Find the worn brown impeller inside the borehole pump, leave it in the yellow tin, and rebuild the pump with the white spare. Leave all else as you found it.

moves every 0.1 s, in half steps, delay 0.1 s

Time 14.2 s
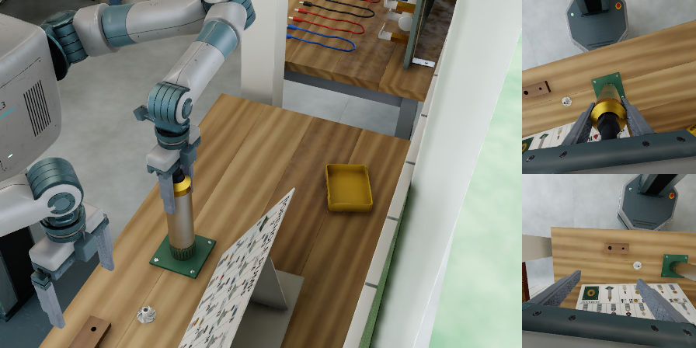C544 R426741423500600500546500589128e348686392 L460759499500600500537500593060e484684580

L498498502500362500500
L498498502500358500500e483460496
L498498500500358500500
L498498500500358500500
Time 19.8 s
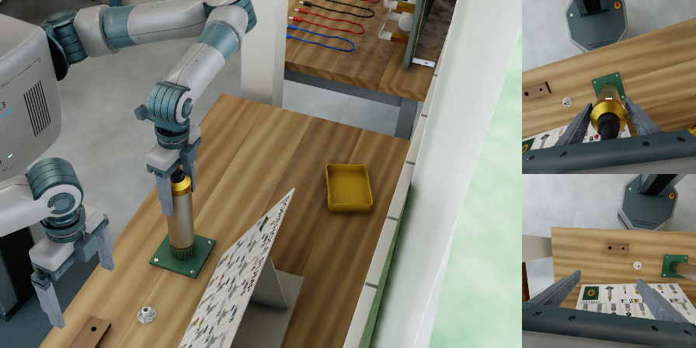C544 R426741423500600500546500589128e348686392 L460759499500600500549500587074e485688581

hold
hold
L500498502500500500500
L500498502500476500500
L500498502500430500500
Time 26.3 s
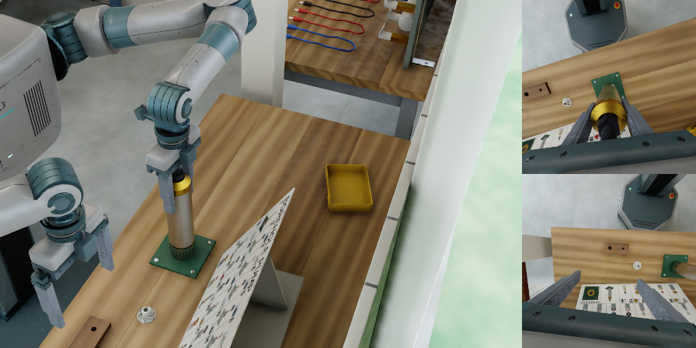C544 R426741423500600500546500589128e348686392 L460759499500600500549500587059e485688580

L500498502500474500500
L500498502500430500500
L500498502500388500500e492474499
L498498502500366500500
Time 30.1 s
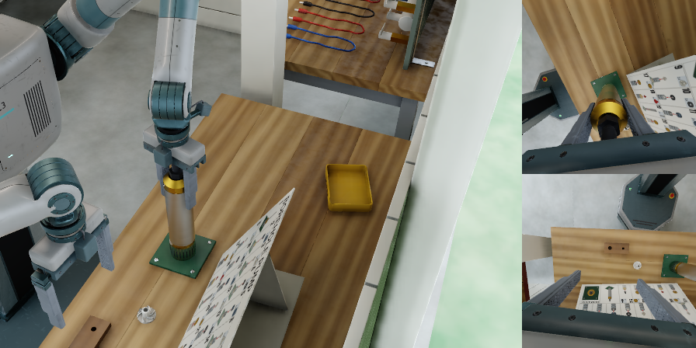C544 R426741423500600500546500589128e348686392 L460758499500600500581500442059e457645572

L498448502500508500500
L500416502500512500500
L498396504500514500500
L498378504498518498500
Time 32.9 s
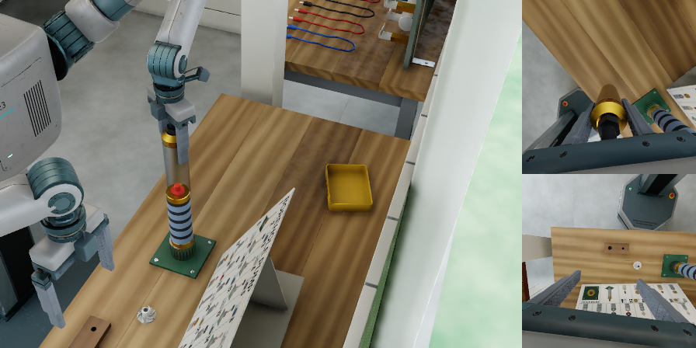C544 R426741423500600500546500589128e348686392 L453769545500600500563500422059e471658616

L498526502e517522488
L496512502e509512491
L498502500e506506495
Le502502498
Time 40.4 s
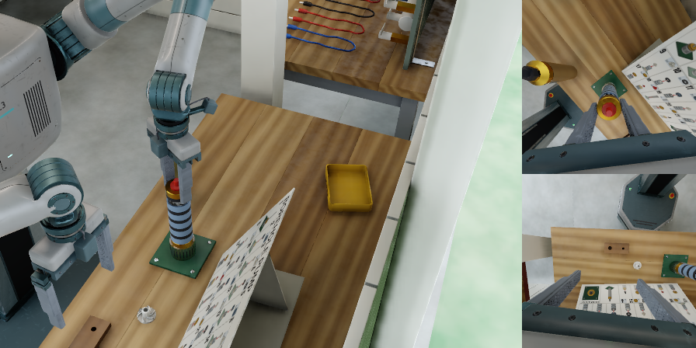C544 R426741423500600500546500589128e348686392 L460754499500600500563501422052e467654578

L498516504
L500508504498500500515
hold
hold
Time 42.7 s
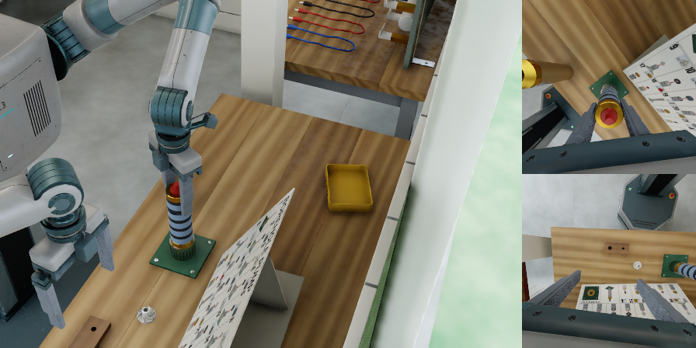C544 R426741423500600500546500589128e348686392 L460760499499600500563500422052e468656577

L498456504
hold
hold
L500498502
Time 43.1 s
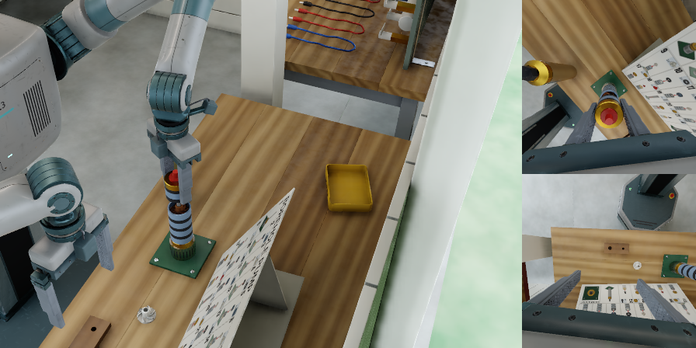C544 R426741423500600500546500589128e348686392 L460753500499600500563500422052e467654579

hold
hold
R504512514500498500460 L498478502
R509528525500498500460 L501458506
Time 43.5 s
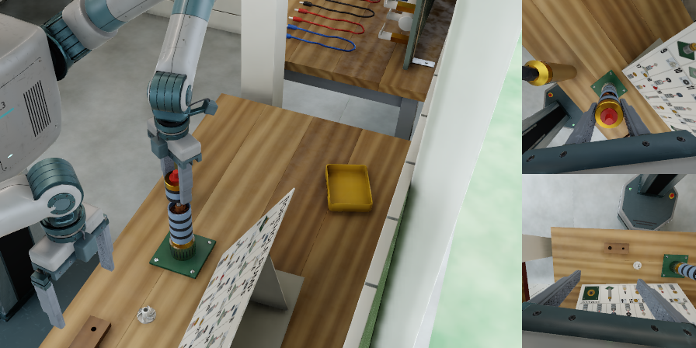C544 R426741423500600500546500589128e348686392 L460753500499600500563500422052e467654579

R516554540500496500460 L508434517
R524570554500496500460 L520426534
R529586563500494500460 L537436560
R532594571500494500500e563528509 L554456585
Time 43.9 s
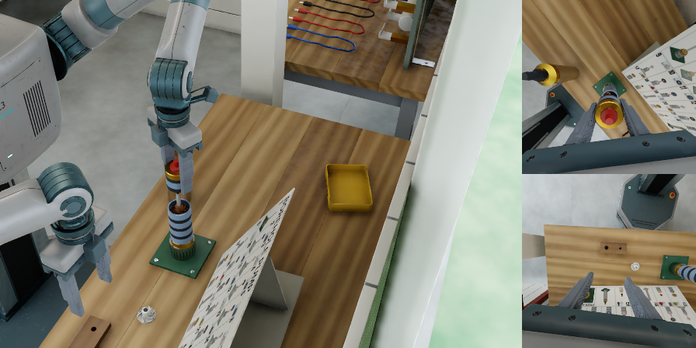C544 R429750429500600500544500590046e354690393 L462743502500600500563500422052e466650586

R532598571500492498500e566530513 L564478604
R532598573500492498500e570532514 L568496609e515516601
R532598571500492498500e572536518 L566522605
R532596569500494498500 L561548598
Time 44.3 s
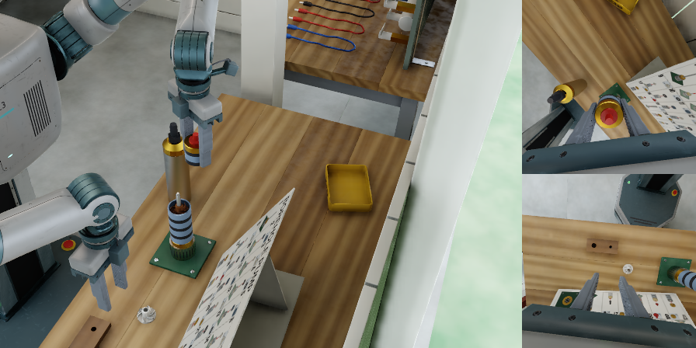C544 R435767441500600500540500592046e366695395 L473740519499600499563500422052e469653604

R531594567500494500500 L551576583
R529586563500494500500 L544594572e540568554
R524570552 L537604560e545582545
R516552538502496498500 L534610557e545588541
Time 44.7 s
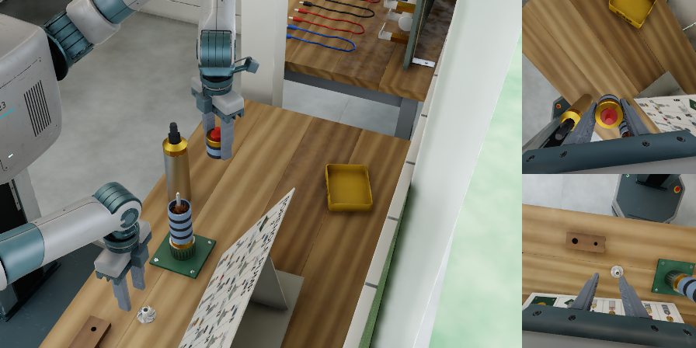C544 R441784453499600499536501593046e378701399 L483756534499600500563500422052e475663615

R508528521 L530612555e543600544
R501512510 L530612553e539596540
L527614547500500498500e536602536
L524616540e533604527
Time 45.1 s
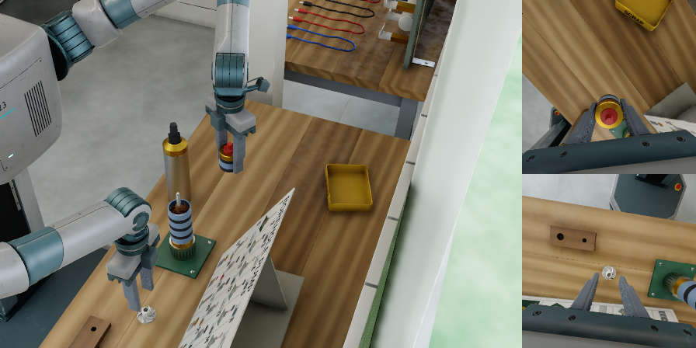C544 R442788455500600500535500594046e380704399 L488773542499600500563501422052e481679623

L517618528e529596511
L510614519e524578497
L503594510
L498572504e515554492
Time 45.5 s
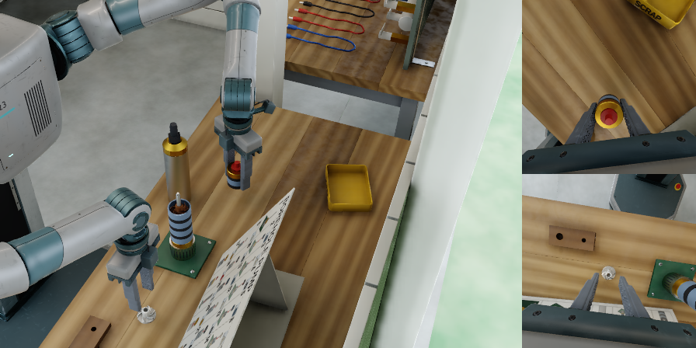C544 R442788455500600500535500594046e380704399 L491794546499600500563500422052e486693624

L498548500e512550497
L498534500e510546497
L498520500
hold
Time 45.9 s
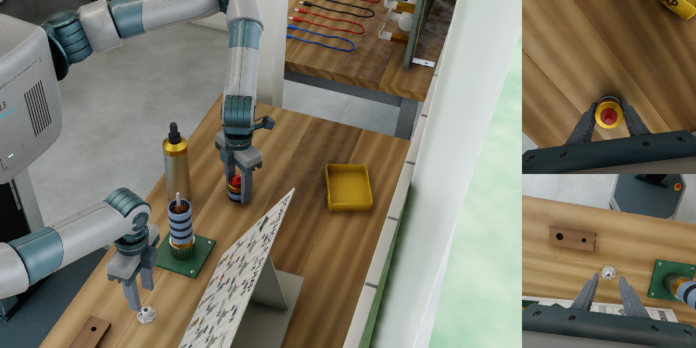C544 R442788455500600500535500594046e380704399 L491803547500600500563500422052e487700624

hold
R498498500
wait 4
R498496500
hold
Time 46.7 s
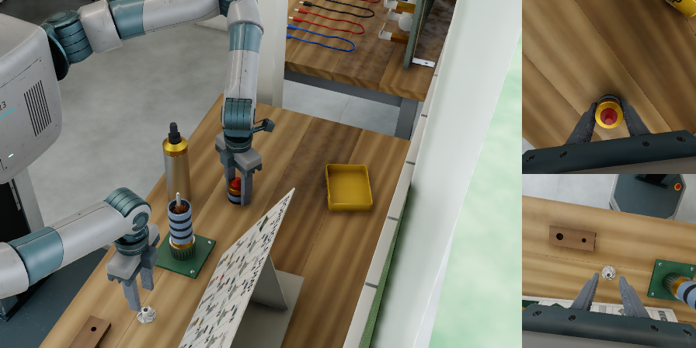C544 R442788455500600500535500594046e380704399 L491803547500600500563500422052e487701624

hold
hold
R502512500
R506528499
R506546499
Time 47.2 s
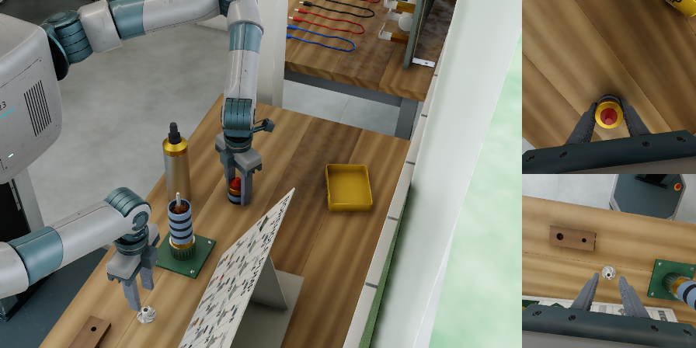C544 R443789455500600500535500594046e381705400 L491803547500600500563500422052e487701624

R502554500
R500550500
R498540500
R498522500
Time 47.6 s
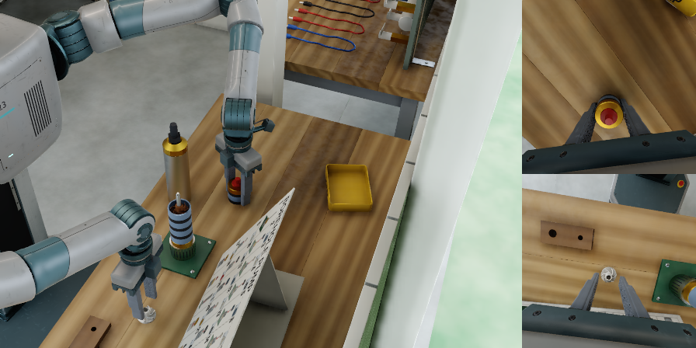C544 R443798455500600500535500594046e382710400 L491803547500600500563500422052e487701624

R498510500
hold
hold
R498498500498500500460 L498500500500500500515
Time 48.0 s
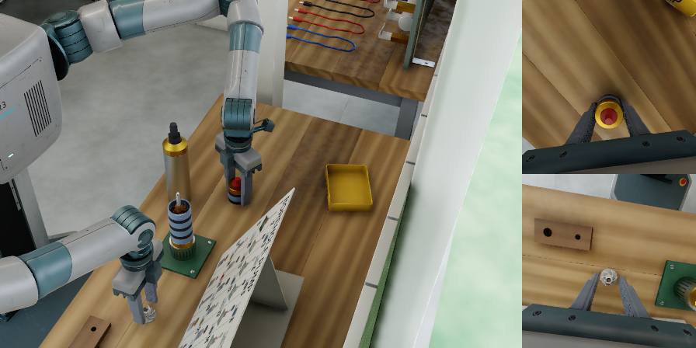C544 R444800455500600500535500594046e382711400 L491803547500600500563500422052e487701624

R498498500500500500460
R498498502500500500475
hold
R498494500 L498494500
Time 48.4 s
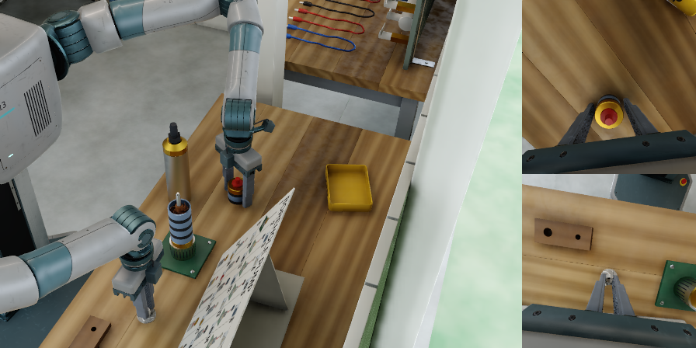C544 R444800455500600500535500594015e382711400 L491804547500600500563500422067e487701624

R498480500 L498476500
R498458500 L498452500
R498426500e494454503 L498422500
R496400500 L498402502
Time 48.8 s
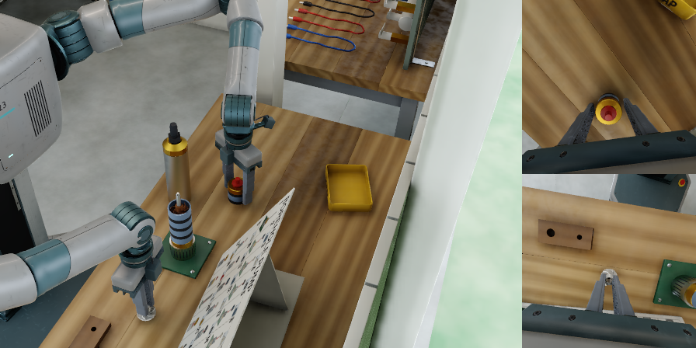C544 R443794455500600500535500594015e382708400 L491797547500600500563500422067e486698625

R491382495 L498388500
R485376490 L496384496500500500467e483442506
R471378477 L486382483
R458382466 L479380470
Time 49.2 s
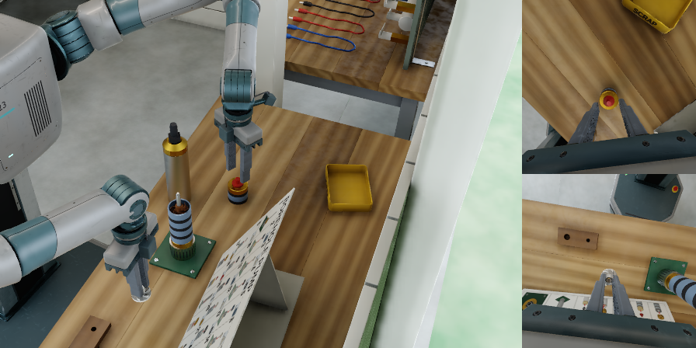C544 R442774454500600500535500594015e377696399 L491778546500600499563500422034e483688628

R443394454 L467380453
R432402447e415462475 L461380442
R427412444e411464478 L455384435
R430418445e415472481 L450390429
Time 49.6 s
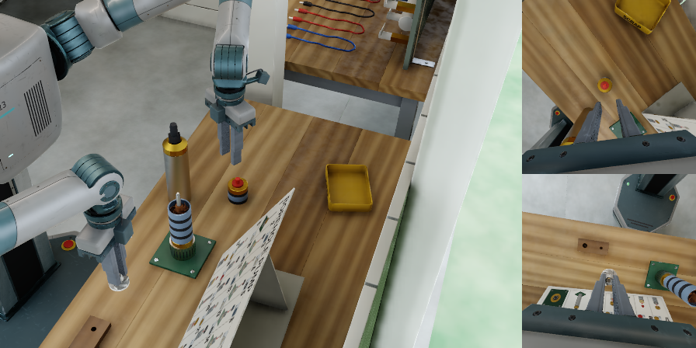C544 R430755444501600500535499594015e362689395 L484756536500600500563500422034e481677621

R443434454 L445402420
R458452466 L438418408
R476472481 L433444399e484450391
L428468391
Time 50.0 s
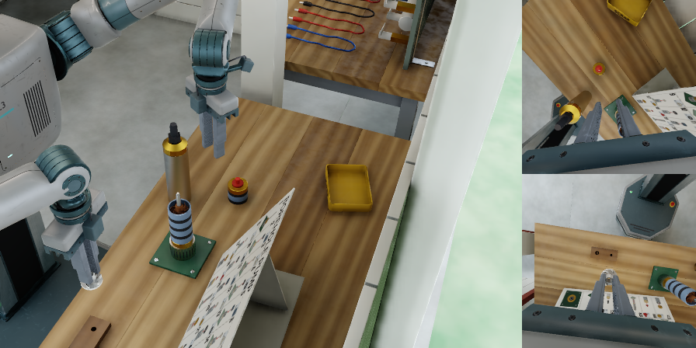C544 R423748439500600500535500594015e352687393 L475744522500600500563500422034e478667607

L426492391
L428508395
L440516414
L455516437
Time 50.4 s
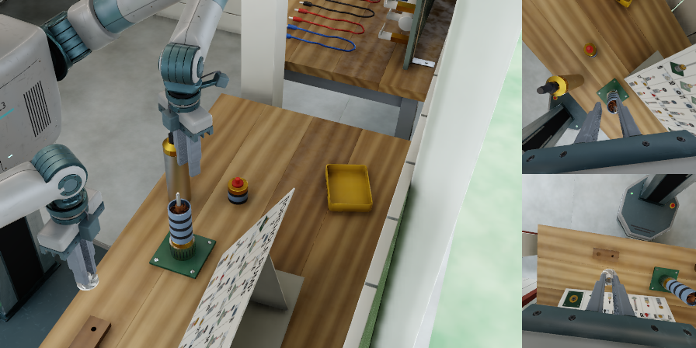C544 R423747438500600500535500594015e351687393 L463744504500600501563500422034e475663587

L474510467
hold
hold
L498498502
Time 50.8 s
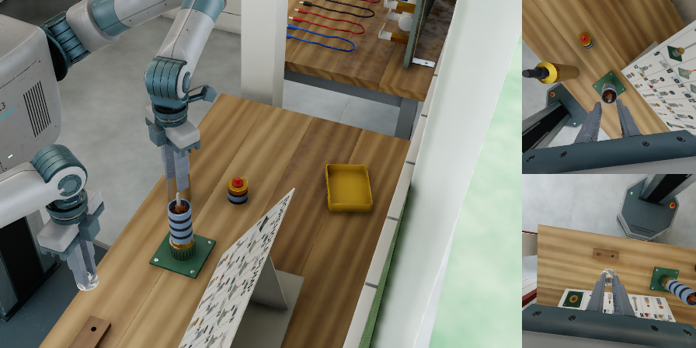C544 R423747438500600500535500594015e351687393 L460745500500600500563500422034e474663582

hold
hold
hold
hold
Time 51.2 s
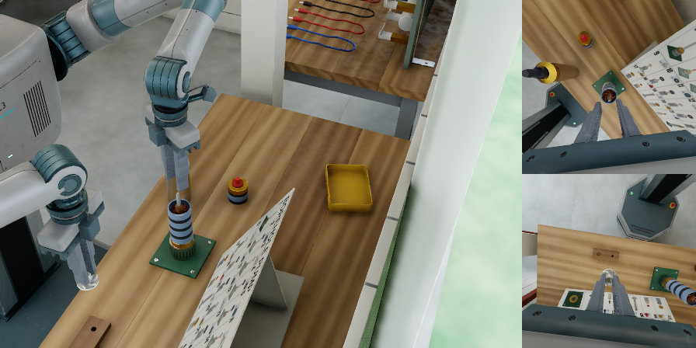C544 R423747438500600500535500594015e351687393 L460745499500600500563500422034e474663582

R498498504
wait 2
R500498504 L500512502
L500528502
L500552502
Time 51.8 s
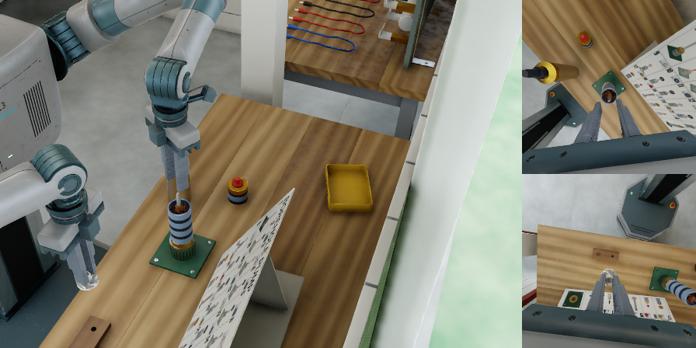C544 R423748439500600500535500594015e352687393 L460747499500600500563500422034e475664582

L498568502
L498570502
L498562502
L498548502
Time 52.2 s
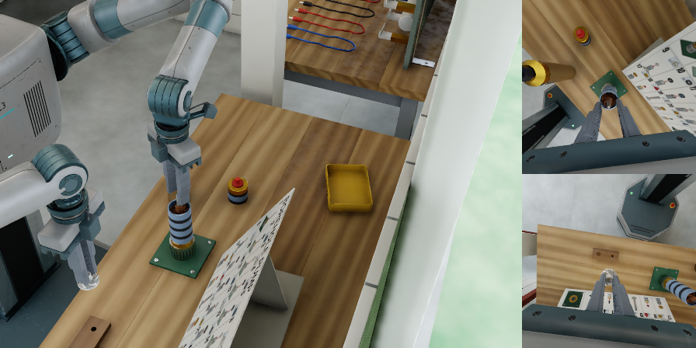C544 R423748438500600500535500594015e352687393 L460758499500600500563500422034e477669580

L498536504
L500522504
hold
hold
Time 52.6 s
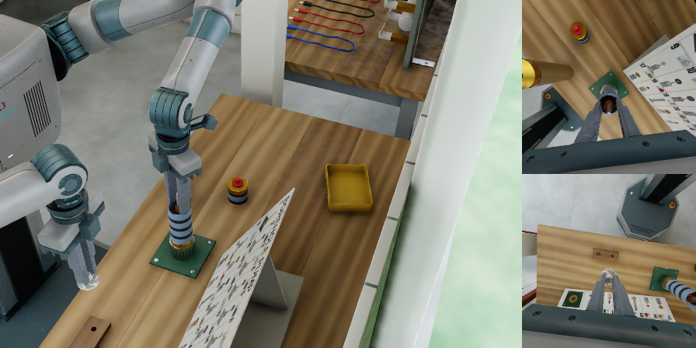C544 R423748439500600500535500594015e352687393 L460763499500600500563500422034e479672579

hold
L498498502500500500466
hold
hold
hold
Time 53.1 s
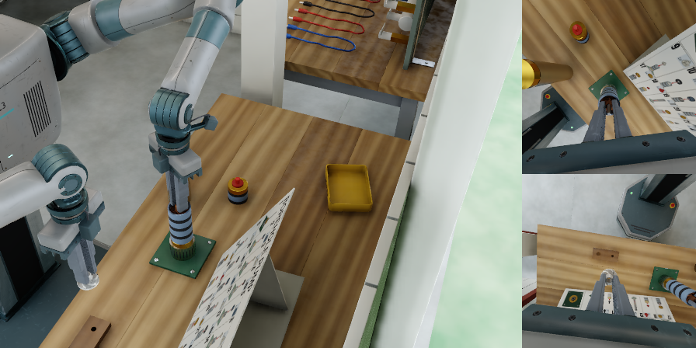C544 R423748439500600500535500594015e352687393 L460763499500600500563500422015e479672579

L498488502
L498470502
R503496512 L500442502
R511494527 L500416502
R526492550 L504400504
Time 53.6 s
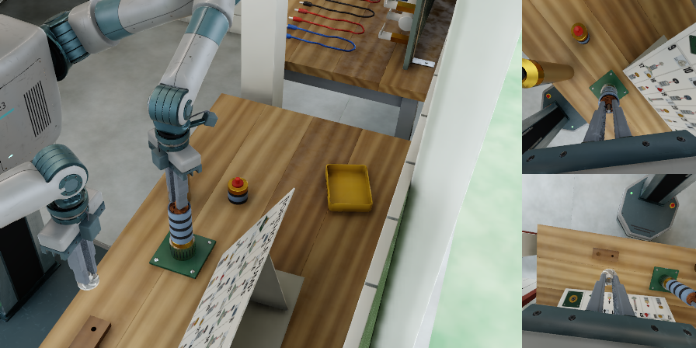C544 R423747439500600500535500594015e353687393 L460758499500600500563500422015e477668581

R542490574 L509394509e478454519
R554490593 L530408519
R560488606e602466551 L556432532
R560488610e603466559 L584460547
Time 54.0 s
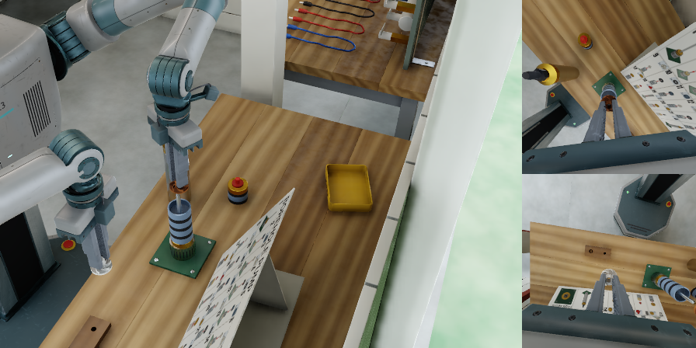C544 R431746451500600500535500594015e367682399 L463741501500600500563500422015e474662586

R563486612e602468565 L603484557
R565486612e602474571 L613500562
R563486612e599478576 L615512562
R563488612e595480580 L613524562
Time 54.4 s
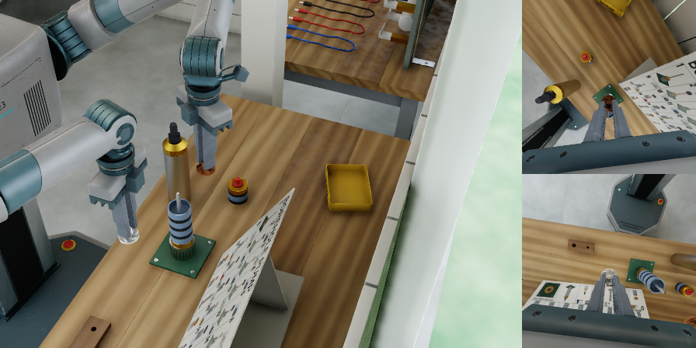C544 R442744469500600500535500594015e384677411 L480738509499600500563501422015e478666596

R562488610e592482585 L611536560
R560488608e586486585 L607548559
R558488604e580488586 L607556557
R550490591 L605562555
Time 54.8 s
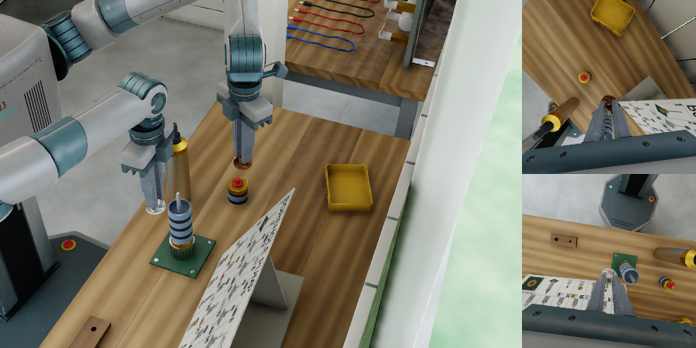C544 R454742490499600500535500594015e399673425 L502746521499600500563501422015e482674603

R540490570 L603562555
R523494546 L603564555
R511496523 L600562553
L600562551
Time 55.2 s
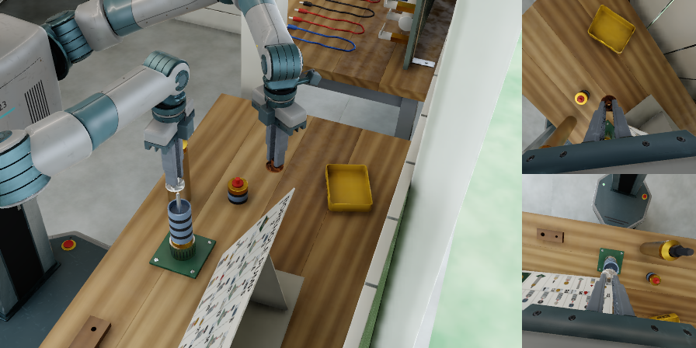C544 R460741499500600500535500594015e406672434 L518756529499600500563501422015e485683607

L600562551
L600562553
L602562553
L602562553
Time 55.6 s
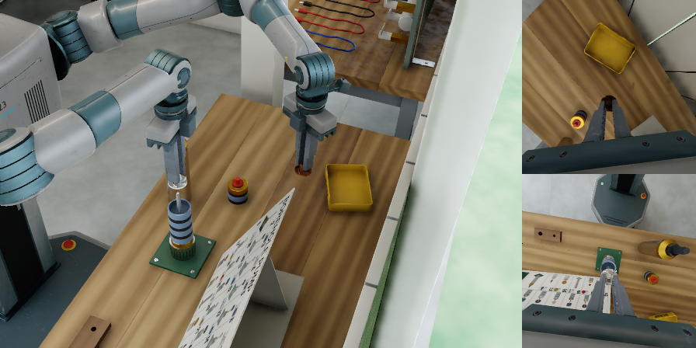C544 R460741500500600500535500594015e406672434 L535767537499600500563501422015e488692608

L602562553
L600562551
L596560550
L583552543
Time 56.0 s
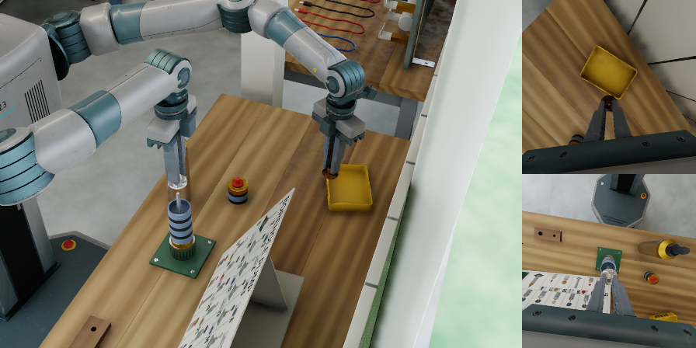C544 R460741500500600500535500594015e406672434 L553778547498600500563501422015e490703602

L566540535
R496498498 L543524521
hold
L504500502
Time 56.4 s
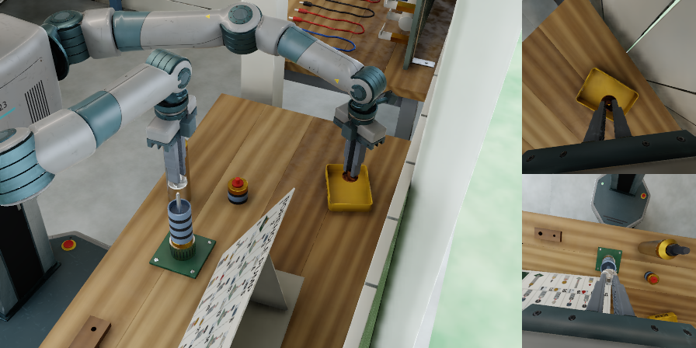C544 R460741500500600500535500594015e406672434 L564785552499600500563500422015e491709596

hold
hold
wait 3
R496498496 L494494497
L493494495
